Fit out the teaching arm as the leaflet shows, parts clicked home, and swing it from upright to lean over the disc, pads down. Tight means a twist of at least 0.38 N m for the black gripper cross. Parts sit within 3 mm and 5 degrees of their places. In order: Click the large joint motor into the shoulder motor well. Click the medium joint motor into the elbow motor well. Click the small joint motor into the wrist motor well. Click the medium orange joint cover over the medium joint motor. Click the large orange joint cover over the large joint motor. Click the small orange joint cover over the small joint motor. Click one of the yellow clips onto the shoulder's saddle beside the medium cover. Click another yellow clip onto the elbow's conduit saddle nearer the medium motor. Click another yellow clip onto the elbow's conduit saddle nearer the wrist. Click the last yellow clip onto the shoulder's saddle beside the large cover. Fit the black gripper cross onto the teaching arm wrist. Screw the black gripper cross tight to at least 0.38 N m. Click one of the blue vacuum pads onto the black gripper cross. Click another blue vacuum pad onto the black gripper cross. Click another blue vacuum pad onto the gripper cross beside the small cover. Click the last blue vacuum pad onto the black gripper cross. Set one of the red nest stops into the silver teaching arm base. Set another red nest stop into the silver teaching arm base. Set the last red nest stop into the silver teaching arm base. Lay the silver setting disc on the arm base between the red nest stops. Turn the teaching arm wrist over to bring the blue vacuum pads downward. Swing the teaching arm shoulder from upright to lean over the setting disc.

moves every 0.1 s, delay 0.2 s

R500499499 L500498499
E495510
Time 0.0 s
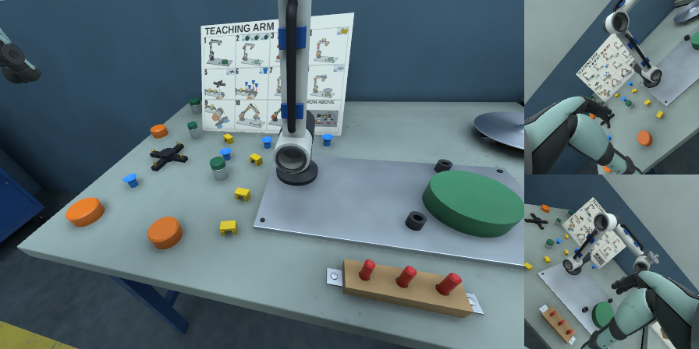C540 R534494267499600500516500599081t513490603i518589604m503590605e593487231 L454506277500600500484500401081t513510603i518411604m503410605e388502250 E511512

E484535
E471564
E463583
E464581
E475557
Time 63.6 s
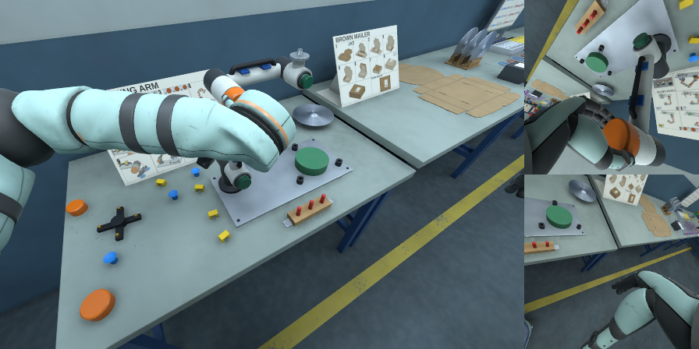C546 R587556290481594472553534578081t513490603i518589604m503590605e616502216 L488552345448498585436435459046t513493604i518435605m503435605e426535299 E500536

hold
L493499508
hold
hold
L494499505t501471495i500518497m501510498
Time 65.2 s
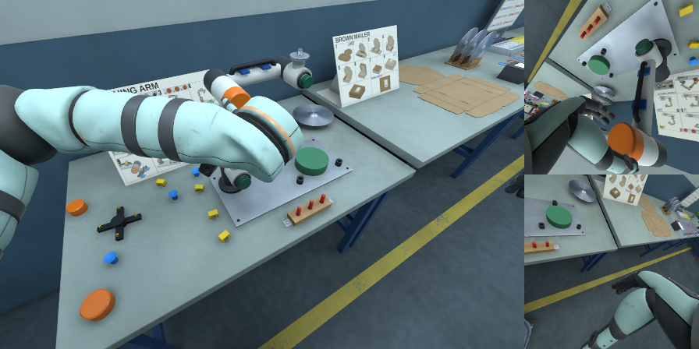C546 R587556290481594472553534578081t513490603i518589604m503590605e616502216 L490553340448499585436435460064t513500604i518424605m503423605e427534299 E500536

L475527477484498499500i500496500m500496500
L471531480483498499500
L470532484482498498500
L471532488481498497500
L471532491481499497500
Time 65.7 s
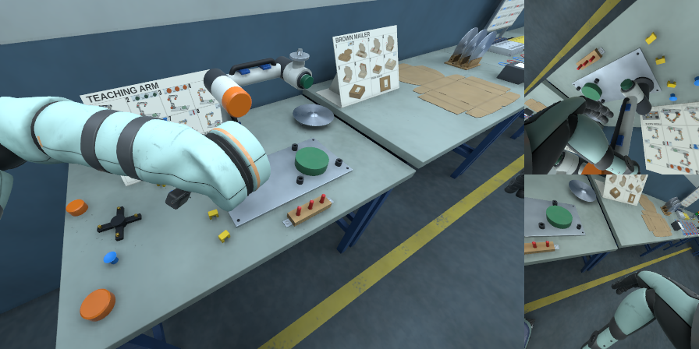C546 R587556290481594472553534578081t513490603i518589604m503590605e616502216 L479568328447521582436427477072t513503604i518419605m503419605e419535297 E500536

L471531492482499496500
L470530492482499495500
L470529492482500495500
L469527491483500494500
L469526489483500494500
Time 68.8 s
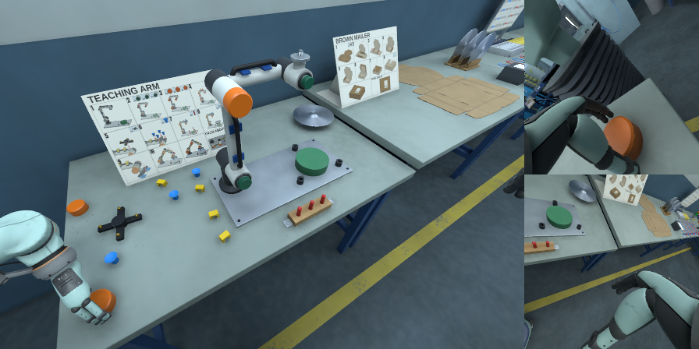C546 R587556290481594472553534578081t513490603i518589604m503590605e617502217 L408635278500600500424500565070t513502604i518420605m503419605e367552240 E500536

Lt499494500i500506500m500505500
Lt500494500i500506500m500505500
Lt500499500i500501500m500505500
Lt500493500i500504500m500502500
Lt501478498i500514499m500506499
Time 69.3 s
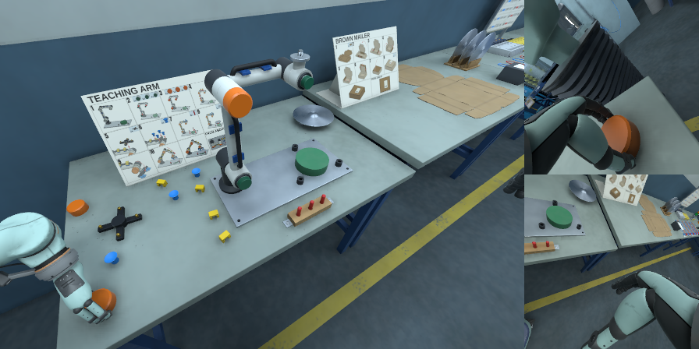C546 R587556290481594472553534578081t513490603i518589604m503590605e617502217 L408636278500600501424500565055t513495604i518428605m503427605e367552240 E500536

Lt502464493i499522497m500510498
Lt503462491i499525496m500512498
L501498500t503461490i499526495m501514498
L503491502501500500500
L506483507503499501500
L514482518508498502500m500514497
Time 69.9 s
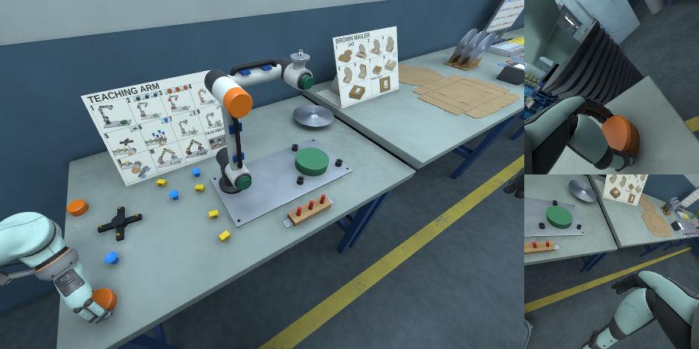C546 R587556290481594472553534578081t513490603i518589604m503590605e617502217 L408635278500600501424500565052t512493604i518429605m503428605e367552240 E500536

L523485528513497503500
L527488533516496504500
L529491533517495504500
L529492532518495504500
L528493530518495504500
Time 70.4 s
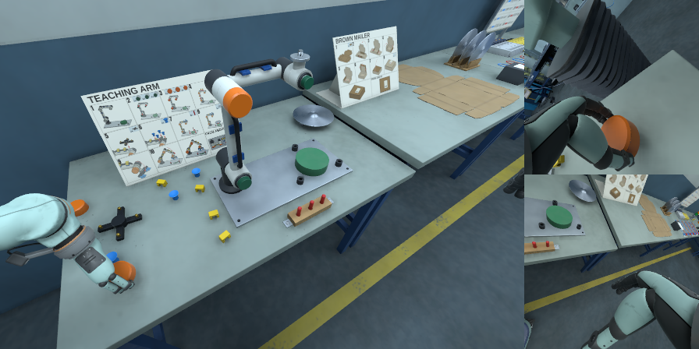C546 R587556290481594472553534578081t513490603i518589604m503590605e617502217 L417628291494598518421484560052t512493605i518429605m503428605e367552243 E500536

L528494528518495505500
L529494526518495505500
L530495525518496504500
L530496524518496504500
L532496521519495504500
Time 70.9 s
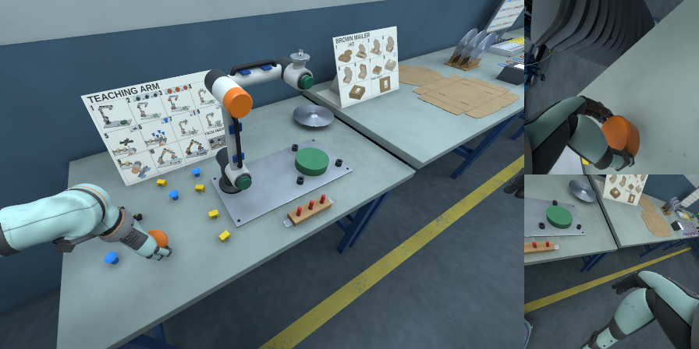C546 R587556290481594472553534578081t513490603i518589604m503590605e617502217 L434625310481584550419458541052t512493605i518429605m503428605e371560252 E500536

L533496519519495505500
L534496517518495505500
L536496515518495504500
L537495513519496504500
L538495510519496505500
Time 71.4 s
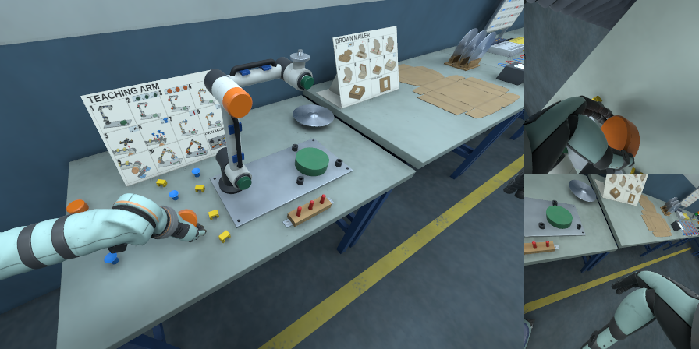C546 R587556290481594472553534578081t513490603i518589604m503590605e617502216 L451622323469561573421441516052t512493605i518429605m503428605e381574265 E500536

L540494507518495505500
L542493506518495504500
L543492506518495505500
L544491506518495505500
L543489508518496504500
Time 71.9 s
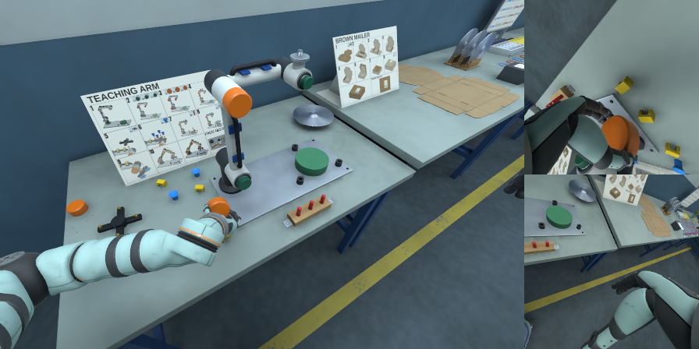C546 R587556290481594472553534578081t513490603i518589604m503590605e616502216 L473619329458531585426433488052t512493605i518429605m503428605e402592276 E500536

L538488512516497504500
L524490517513497504500
L510494520509498503500
L502497512505500501500
L499498503
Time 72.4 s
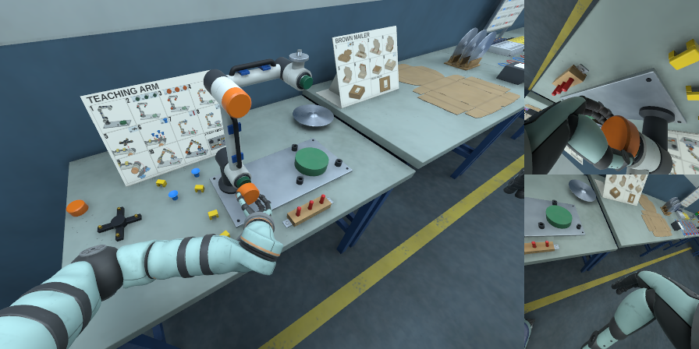C546 R587556290481594472553534578081t513490603i518589604m503590605e616502216 L491613337450502586434435463052t512493605i518429605m503428605e426599282 E500536

hold
hold
hold
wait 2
L499499499
Lt504462490
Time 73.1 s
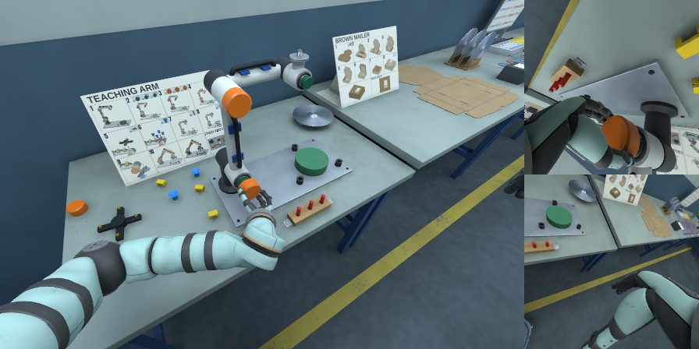C546 R587556290481594472553534578081t513490603i518589604m503590605e616502216 L491612339450500587434436462052t512493605i518429605m503428605e428597283 E500536

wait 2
L496498503500498501500
L493498508501496501500e501496505
L493499510
L493499511
L493498510
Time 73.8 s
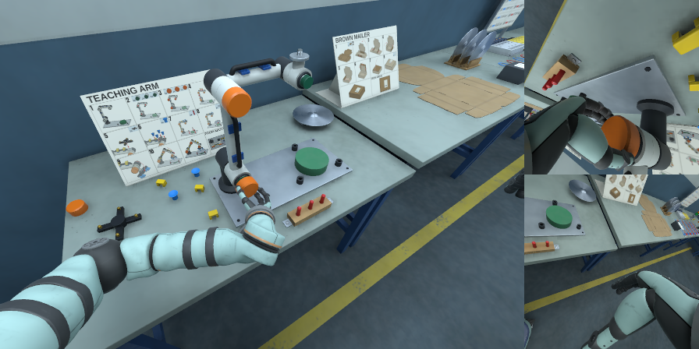C546 R587556290481594472553534578081t513490603i518589604m503590605e616502216 L490612342447499585436435459052t513493605i518429605m503428605e428596284 E500536

L493498509
L493498508
L492498510
L492499510
L493499509
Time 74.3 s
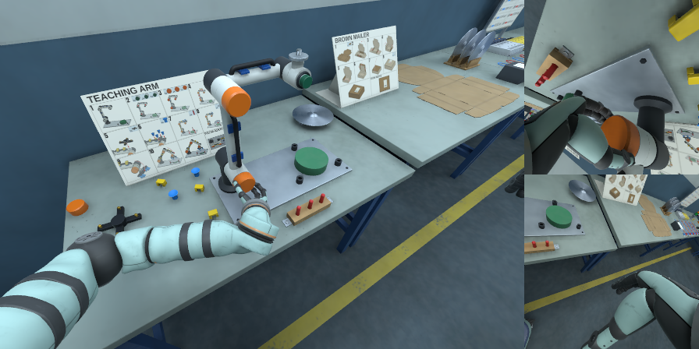C546 R587556290481594472553534578081t513490603i518589604m503590605e616502217 L487612346447499585435435459052t513493605i518430605m503429605e425594287 E500536

hold
hold
L494499507t501479498i499513499m500506500
L495499505t501500500i500500501m500501500
L496499504t500501500i500499500m500499500
L497498502t500501500i500499500m500498500
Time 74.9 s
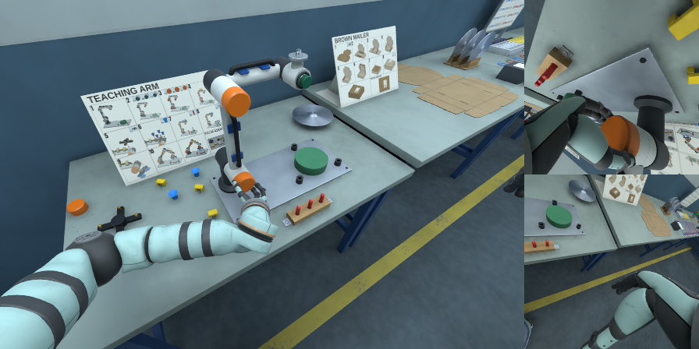C546 R586556290481594472553534578081t513490603i518589604m503590605e616502218 L487612346447499585435435459053t513495605i518430605m503429604e425594287 E500536

L500497497t500501500i500498500m500498500
L502497493t500502500i500497500m500497500
L504498490t500507500i500492500m500492501
L506498487t500506500i500492500m501492501
L509498481500498499500t500503500i500495500m501495500
